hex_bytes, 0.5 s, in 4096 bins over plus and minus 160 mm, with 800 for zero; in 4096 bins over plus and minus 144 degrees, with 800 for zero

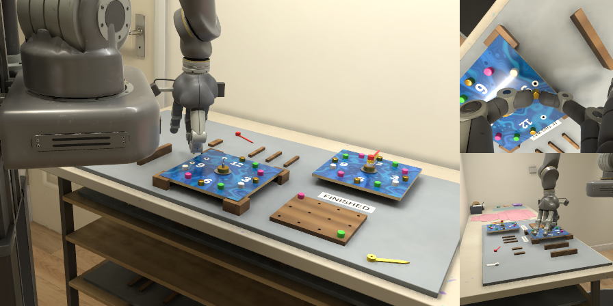R -61 411 1074, 0 100 0, -22 0 98, 6, tips 0 -16 158, 30 117 164, 0 13 160, -30 111 168. Base. Camera 487, 2 36 93, 100 -6 0

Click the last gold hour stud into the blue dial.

8267F492C800800800FFF800800800800800800800800800800800800800800800
